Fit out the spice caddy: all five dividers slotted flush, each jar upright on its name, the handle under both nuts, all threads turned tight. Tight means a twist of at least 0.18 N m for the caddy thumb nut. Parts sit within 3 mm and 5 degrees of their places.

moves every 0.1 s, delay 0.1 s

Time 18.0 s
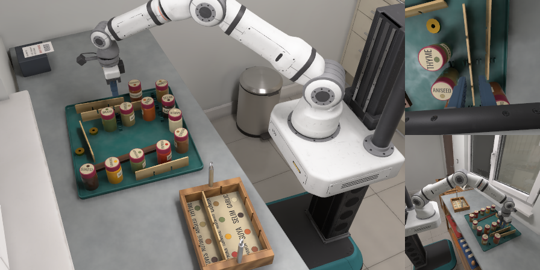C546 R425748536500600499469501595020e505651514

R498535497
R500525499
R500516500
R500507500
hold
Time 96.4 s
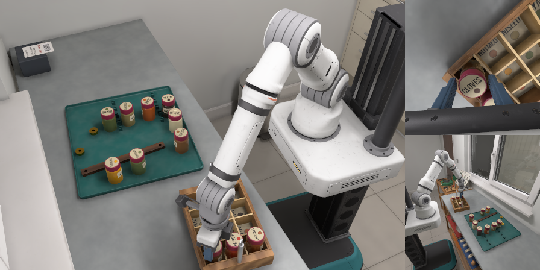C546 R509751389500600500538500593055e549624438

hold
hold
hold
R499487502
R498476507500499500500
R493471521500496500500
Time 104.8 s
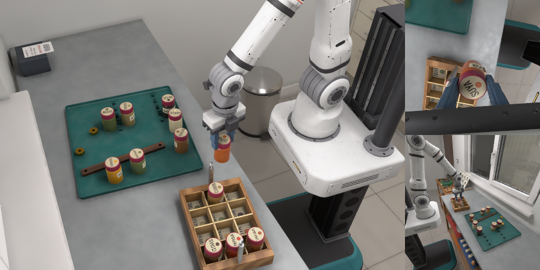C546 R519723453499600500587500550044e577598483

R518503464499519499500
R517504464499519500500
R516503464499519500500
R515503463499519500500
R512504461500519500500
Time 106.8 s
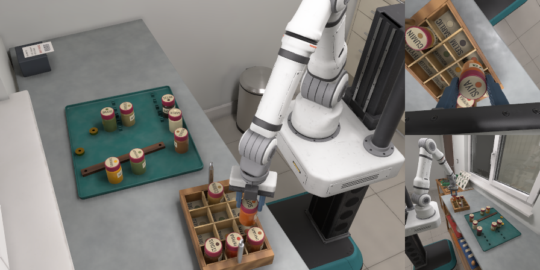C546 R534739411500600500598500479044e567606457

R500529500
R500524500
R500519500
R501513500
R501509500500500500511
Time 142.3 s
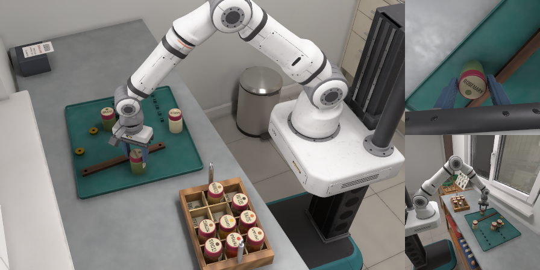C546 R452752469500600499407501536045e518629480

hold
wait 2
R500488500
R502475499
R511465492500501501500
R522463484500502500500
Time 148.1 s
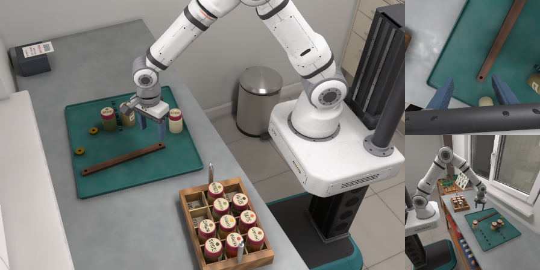C546 R461737486500600499419500559064e530618490

R471503545500501500500
R471503545500502500500
R471503546
R472504545501501501500
R473504542501501501500
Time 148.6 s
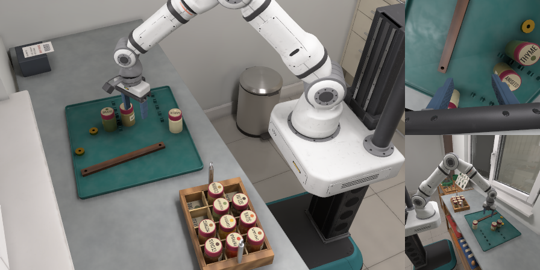C546 R446738511500600499420501560064e520627502

R478503533
R484502523500501500500
R492500512
hold
R500500500
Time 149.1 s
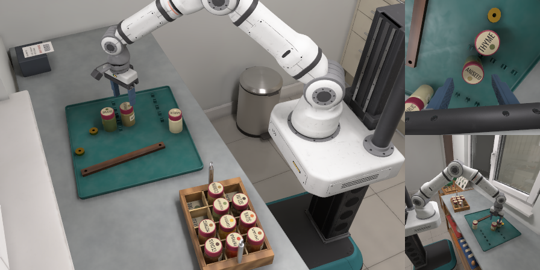C546 R437740525500600499421501562064e515634508

hold
R500502500
R501508499
R501516499
R500522499
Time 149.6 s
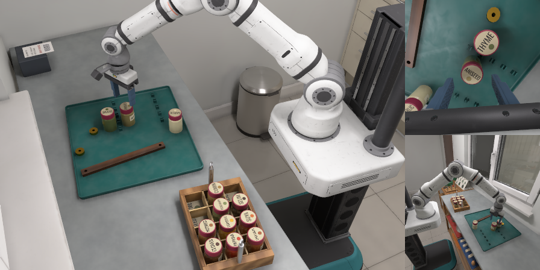C546 R437741524500600499421500561064e515634508

R500523499
R500519500
R500513500
hold
R500501500
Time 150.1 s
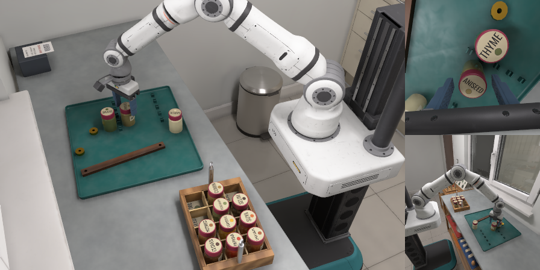C546 R437752524500600499421500562064e511639508

R500500500500500500472
hold
hold
hold
hold
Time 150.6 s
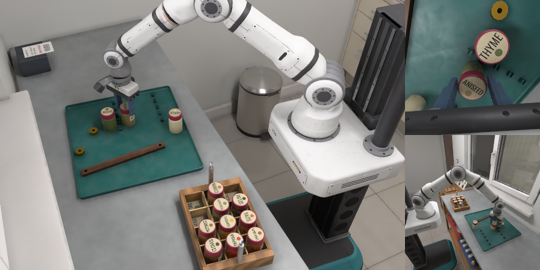C546 R437752524500600499421500562045e511640508

hold
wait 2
R500486500500500500490
R501472500
R503458497
R506452491
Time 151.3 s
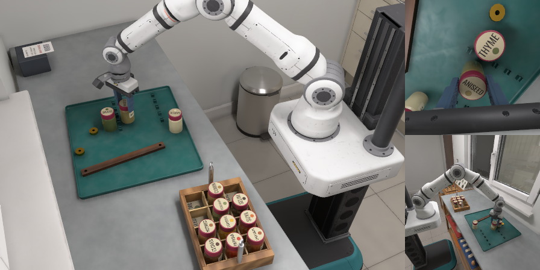C546 R437744524500600499421500561044e515634507

R513457478
R521468466500499500500
R526478458
R527485455500499500500
R528491454500498499500
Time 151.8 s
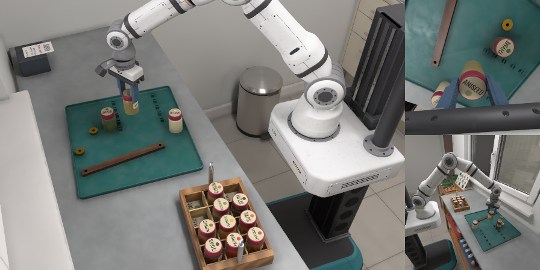C546 R447726508499600500421500561044e528619497

R529494453
R529496453
R529497453499499500500
R529499453499498500500
R529500453
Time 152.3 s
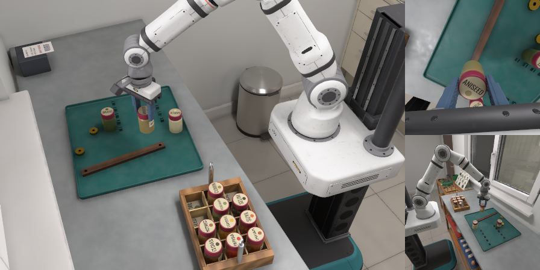C546 R462724482500600500419500559044e540611487

R529500453500499500500
R528501453500498500500
R529502453
R529502453499499499500
R529502453499498499500
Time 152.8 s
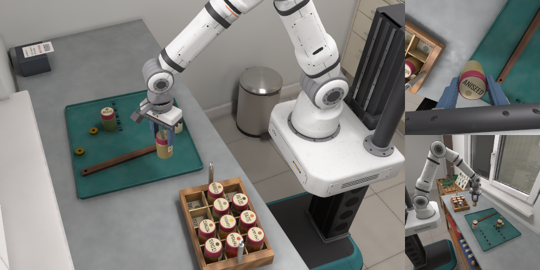C546 R478725456500600500418500557044e548608477

R528503453
R528503453500499500500
R528503453500499500500
R528504454499498500500
R527504456
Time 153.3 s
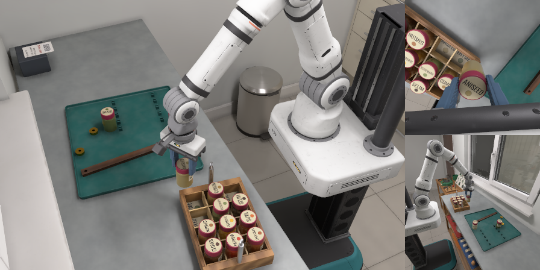C546 R491726433500600500416500555044e553607469

R522503464
R515502475
R507501487
R502500496
R500500500500499500500
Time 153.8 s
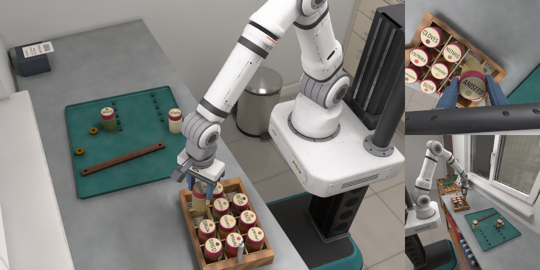C546 R501728417500600500416500554044e556608462

hold
R500501500
R500509500
R499518501
R499526501
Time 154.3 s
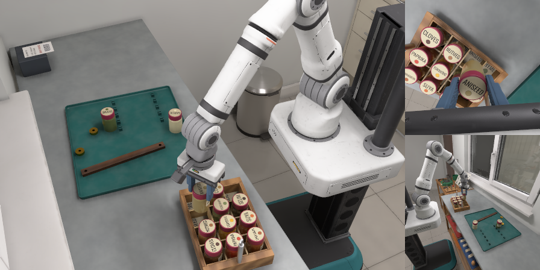C546 R502731417500600500415500553044e554610460

R500530500
R501531500
R501529500
R500524500
R500518500
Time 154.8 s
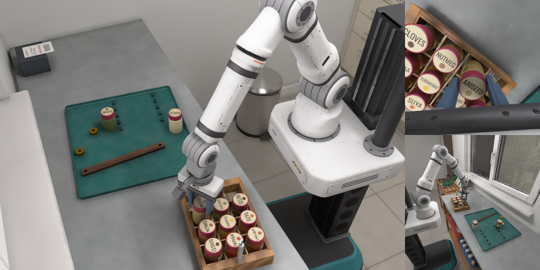C546 R501747417500600500415500553044e546616453

R500512500
R500509501500500500511
hold
R501501500
hold
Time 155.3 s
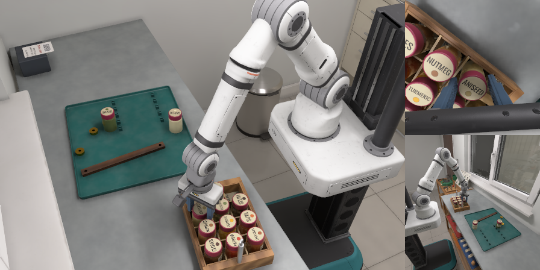C546 R501752417500600500415500553055e544618452

hold
hold
R500488500
R498477503
R492473515500501500500
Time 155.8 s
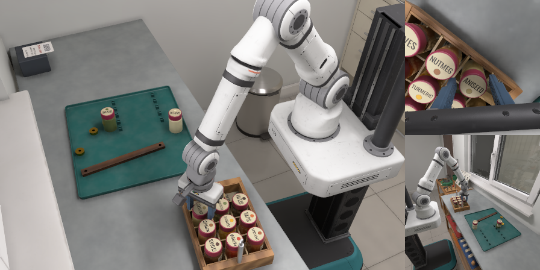C546 R501749417500600500415500553055e545617452

R485477528500502500500
R481484539500503500500
R480491545500503500505
R482496548500503500500
R484497549500503500509
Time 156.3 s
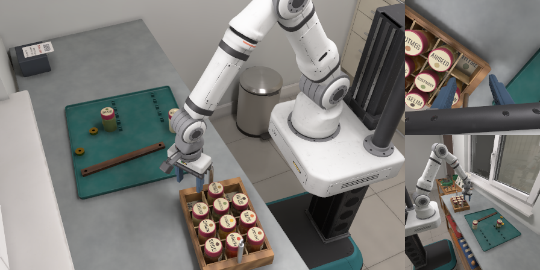C546 R493740435500600499417500556058e547611464

R486498549501503500500
R488498550501503500500
R490499550500503500500
R491500551500504500500
R492500551501504500500
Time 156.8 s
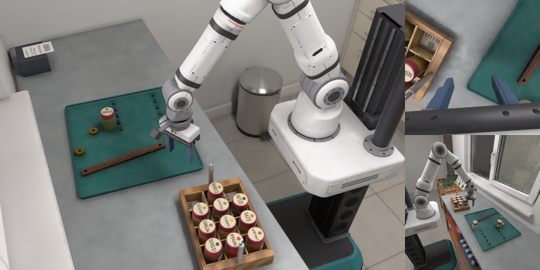C546 R486739465500600499421501562064e544609480

R493500551501503500500
R494500551501503500500
R494500551501503500500
R494501551501503500500
R494501551501503500500
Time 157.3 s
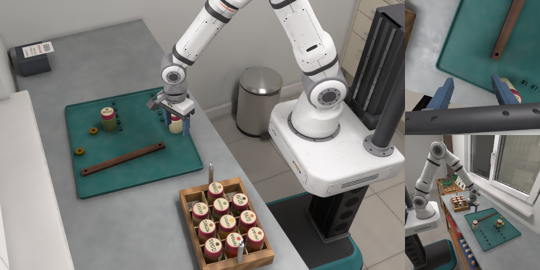C546 R482739493500600499425501566064e542610492

R494501550501503501500
R494501547501503501500
R495501538500502500500
R496501526500502500500
R498501513501501500500
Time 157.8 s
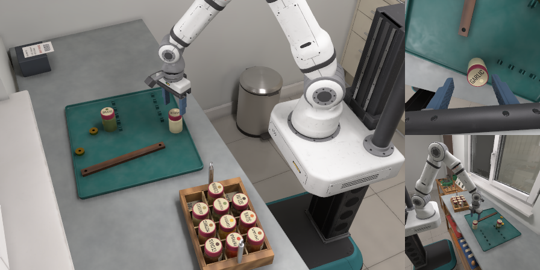C546 R480740515500600499429501570064e540611502

hold
hold
hold
R500508500
R500516499
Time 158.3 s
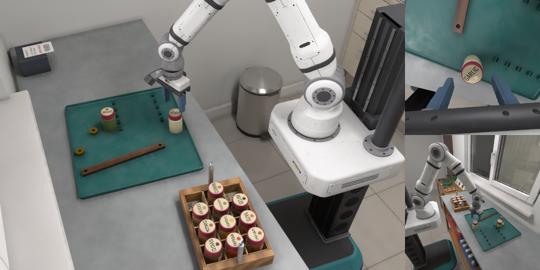C546 R480741516500600500429500570064e539612503

R500520499
R500520499
R500516500
R500511500
R501505500
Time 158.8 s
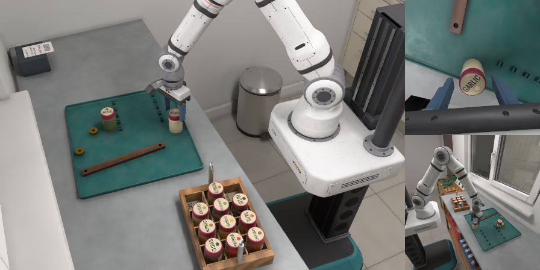C546 R479750516500600500429500570064e533616504

R501502500
hold
R500500500500500500472
hold
hold
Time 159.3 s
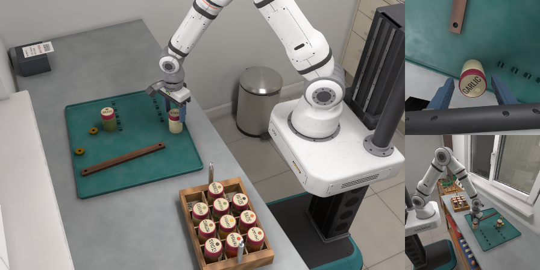C546 R480751516500600500429500570054e533617504

hold
hold
hold
R500500500500500500491
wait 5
R500487500
R501474498500501500500
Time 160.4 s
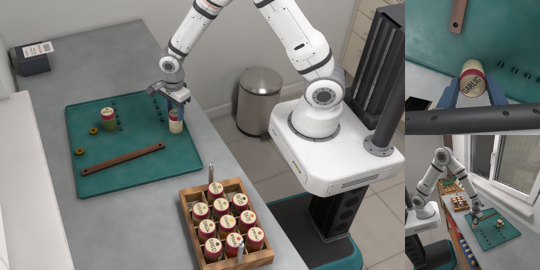C546 R479749516500600500429500570044e534616504

R508466488500506500500
R515466477500511500500
R519473468500515500500
R522482464500517500500
R523488462499518499500
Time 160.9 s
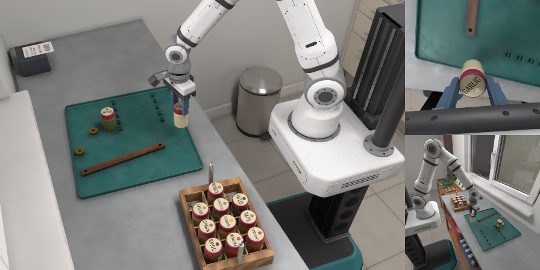C546 R487734503499600500445499584044e549606496

R523491462499519499500
R524492462499519500500
R524493461500518500500
R523494461500518500500
R523495461499518500500
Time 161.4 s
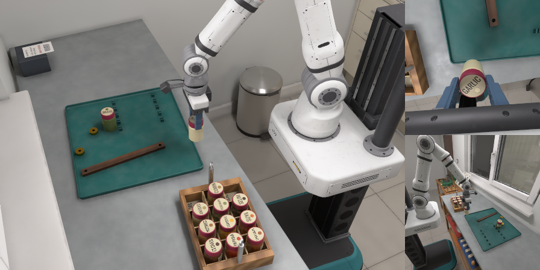C546 R499730484500600500474499596044e559602489

R523495462499518500500
R523495462499519499500
R523496461499519499500
R523497461499518500500
R523497462499518500500
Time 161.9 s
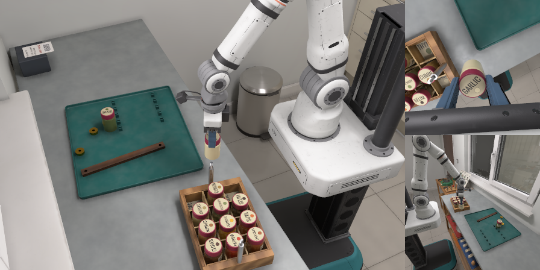C546 R511728463500600500508500600044e569600484

R523497462499518500500
R523498462500518499500
R522498463500517499500
R517499470499514500500
R512499479499510500500
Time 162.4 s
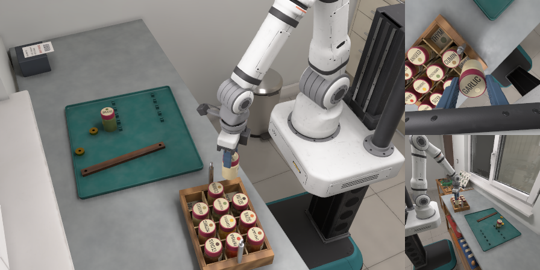C546 R523726443500600500540500592044e574599479

R506499489
R502500496500502500500
hold
hold
R499509500
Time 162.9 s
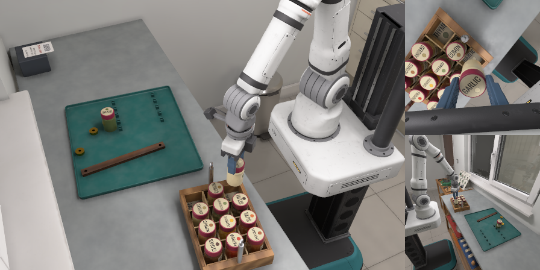C546 R526726439500600500546500589044e575599478

R499519500
R500527500
R500530500
R500530500499500500500
R500529500
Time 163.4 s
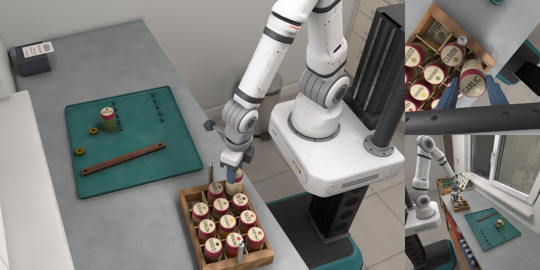C546 R525741439500600500546500589044e564603469

R501524501
R501518500
R500513500
R500509500500500500511
hold
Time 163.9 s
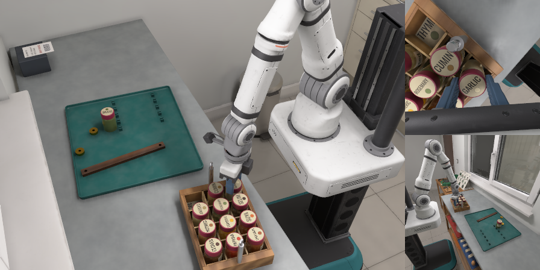C546 R525750439500600500546500589045e556607463

R500501500
hold
hold
hold
R499487500500499500500
R496474502500498500500
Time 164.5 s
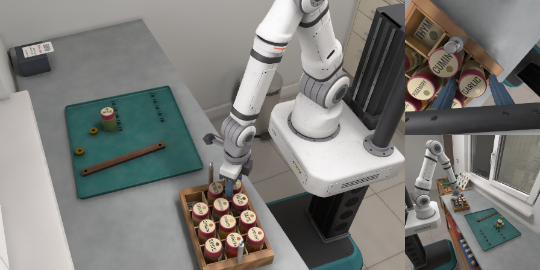C546 R525751439500600499546500589055e556607463

R486465507500495500500
R473464513500491500500
R461471518500487500500
R456480522501484500500
R454487525501483500500
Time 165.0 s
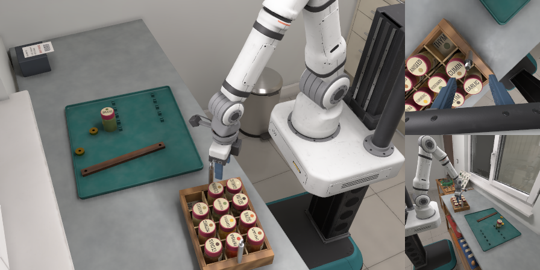C546 R512733445500600499531501595055e562602475

R454492527501483500509
R454496529500483500500
R454498530500482500500
R455500532501482501500
R456501533501482501500
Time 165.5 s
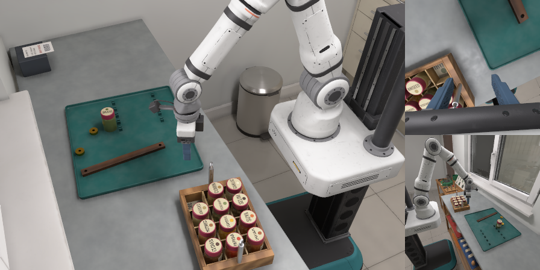C546 R490730459501600499502501600064e552605479

R457503534500483501500
R458504534500483500500
R458505535501482500500
R459505535501482501500
R459506535500483501500
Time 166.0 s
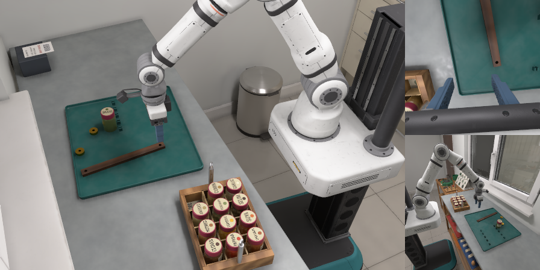C546 R464731480501600499466501594064e534615487

R459506536500483501500
R459508536501483500500
R460508536501483500500
R460508536500483501500
R460508536500483501500
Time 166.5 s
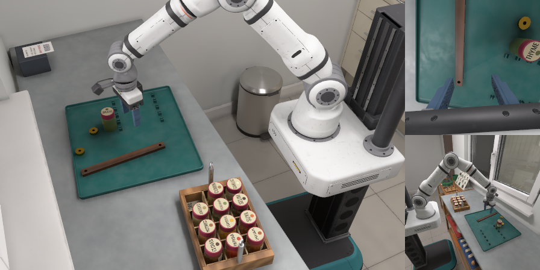C546 R443735499501600499438501578064e519628496

R460509535500483501500
R462510532501484501500
R469508526501487501500
R478505518500491500500
R489502509500495500500
